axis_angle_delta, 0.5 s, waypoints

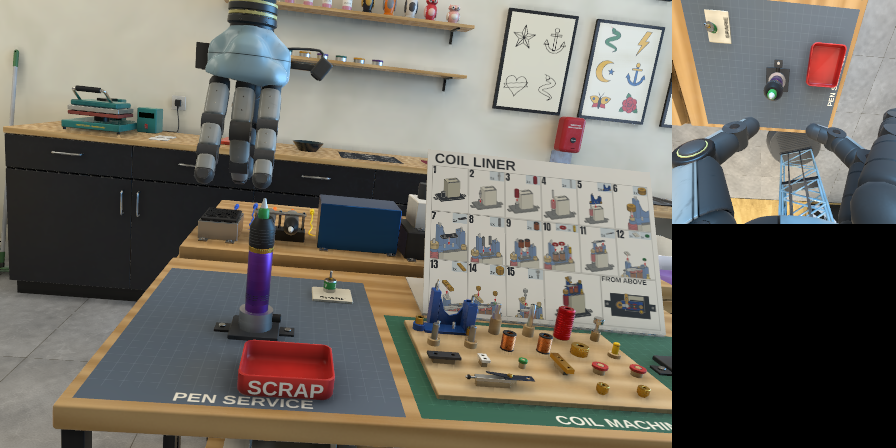R 737 -74 234, 0 0 -100, -30 -95 0, 61, tips 0 -45 172, 30 125 157, 0 39 167, -30 125 157. Base. Camera 579 -751 334, 39 89 -22, 92 -38 11

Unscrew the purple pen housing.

position: 2.6 1.1 -3.0; rotation: 0.00 0.00 -1.00 51.7; gripper: 5.7; thumb: 0.0 0.4 -0.7; index: 0.0 -0.1 0.0; middle: 0.0 0.1 0.0; ring: 0.0 -0.1 0.0
base: 0.0 0.0 0.0
